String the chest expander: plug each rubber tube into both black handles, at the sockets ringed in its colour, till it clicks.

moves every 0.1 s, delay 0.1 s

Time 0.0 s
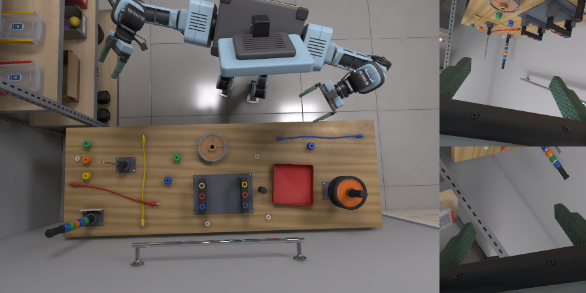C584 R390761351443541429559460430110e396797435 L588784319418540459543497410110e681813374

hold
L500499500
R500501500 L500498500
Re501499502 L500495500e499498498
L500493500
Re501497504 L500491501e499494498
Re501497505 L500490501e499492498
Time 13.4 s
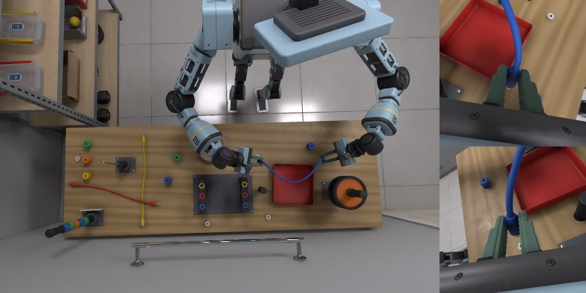C584 R544817263584553489479514403017e455797333 L609816266431568475472507596017e680789349

R481483480487513488500 L452483477497496521500
R484485482488512490500 L456485480497496519500
R488489486490509492500e492506512 L467489485498497514500
R492492491493506495500e495503507 L478493490499498509500
R496496496497503498500 L490497495500499505500
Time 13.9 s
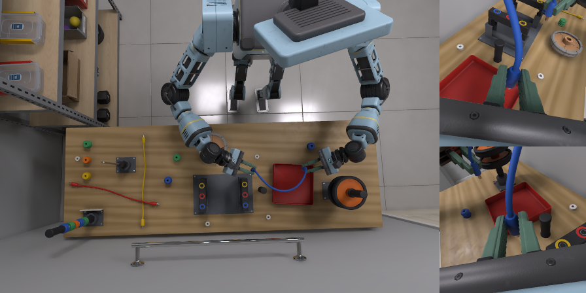C584 R536811255587535464462500407017e450801340 L589809257416544469466500594017e667798343

R499498498 L497498499
L500501500
R501501500500500500500
hold
R500500501
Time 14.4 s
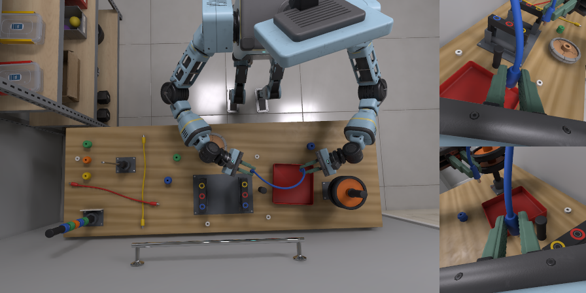C584 R535810254587534463461500408017e450801341 L588808256415542469465500594017e667798343

hold
B500499500
B503495500
B506490500
B509485500
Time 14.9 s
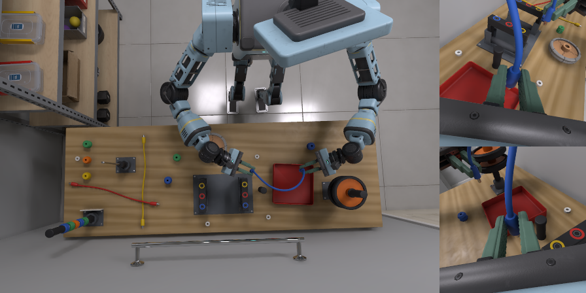C584 R534810254587534463461499408017e448801339 L586808255415542469465500594017e665798342

B512481499
B515477499
L500500500 B518473500
B520470500
B522467499
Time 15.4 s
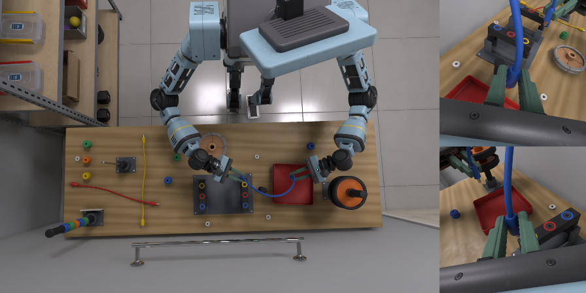C584 R523810246587534463461500408017e439801333 L575808248415542469465500594017e655798335

B523464499
B523463500
B524463500
B524463499
B523464499
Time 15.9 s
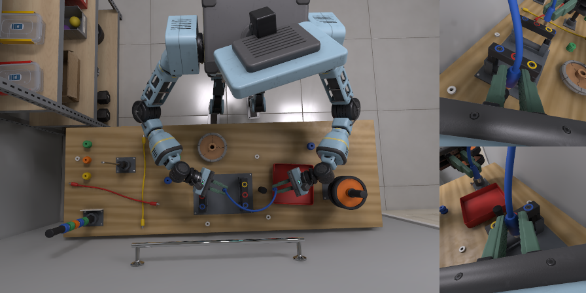C584 R503810233586534463461500408017e420801320 L555808234415542469466500594017e636798322

B522465500
B521467500
B520469499
B518473499
B515477500
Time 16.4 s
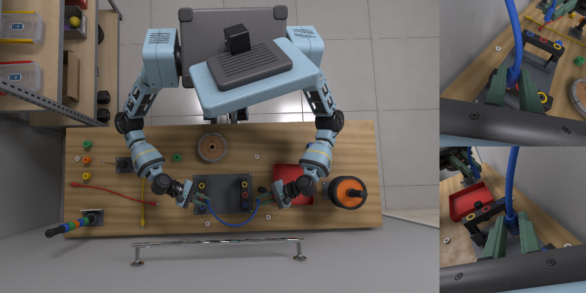C584 R485810220586534463461500408017e401801308 L537808222415542469466500594017e618798309

B512481500
L501499501499500500500 B509485500
B506490500
B503495500
hold
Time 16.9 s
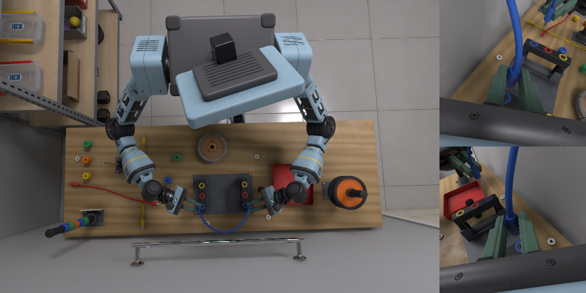C584 R476810215586534463461500408017e392801302 L529808216415542469466501594017e609798303

L502500501
hold
hold
hold
hold
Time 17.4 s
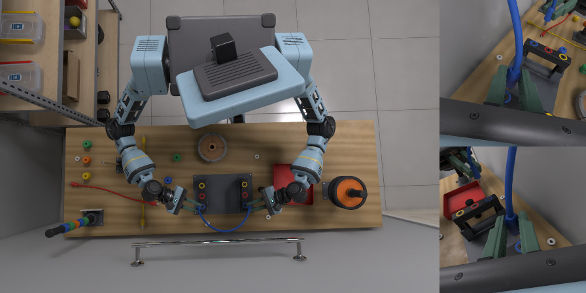C584 R476810215586534463461500408017e392801302 L529808216415542469466501594017e608799302

hold
hold
R503506499 L498506500
R507512499 L497513500
R509518499 L496520499
R507519498 L496521499
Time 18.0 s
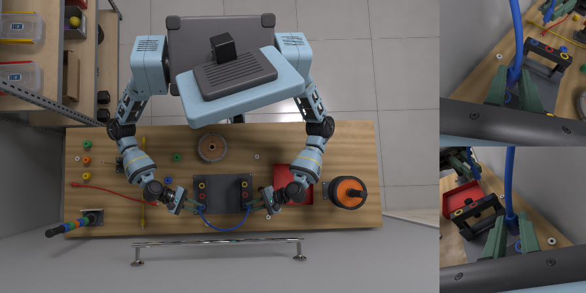C584 R478813215586534463461500408017e393802301 L528811216415542469466500594017e607800303

R504517499 L497518500501500500500
R501511500 L500511500
R500505500 L500505500
hold
R500500500
